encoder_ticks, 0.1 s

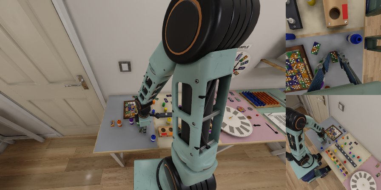R joints -11 17 12 142 -9 21 -67, 300 110 875, -1 0 -100, -99 -15 1, 31. Torso joints 361. Base. Head -3 45. Camera 1 131 1500, 71 -4 -71, -5 -100 0
1918,2245,2179,3668,1940,2291,1282,31,361,0,0,2048,2014,2560

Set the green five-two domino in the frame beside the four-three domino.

1918,2246,2179,3668,1940,2291,1282,21,361,0,0,2048,2014,2560
